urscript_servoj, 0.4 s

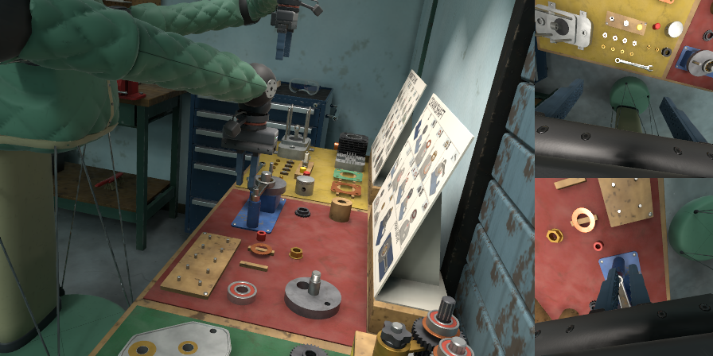R joints 105 54 -111 121 -88 77 -24, 656 -233 125, 0 0 -100, -100 1 0, 16. L joints 108 54 -87 119 -73 100 -113, 634 226 362, 0 0 -100, 0 -100 0, 110. Torso joints 684. Base. Camera 848 -1135 475, -15 93 -35, 97 20 11
servoj([1.8276, 0.9443, -1.9455, 2.1145, -1.5349, 1.3502, -0.4180]) # right
rq_move(218) # right
servoj([1.8817, 0.9502, -1.5159, 2.0853, -1.2655, 1.7444, -1.9738]) # left
rq_move(0) # left
set_torso([0.684])
set_base([0.000, 0.000, 0.0000])

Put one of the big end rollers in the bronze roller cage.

servoj([1.7897, 1.0781, -2.0111, 2.1814, -1.6342, 1.3090, -0.4670]) # right
servoj([1.8800, 0.9499, -1.5171, 2.0843, -1.2674, 1.7434, -1.9749]) # left
set_torso([0.685])
set_base([0.000, 0.000, 0.0004])
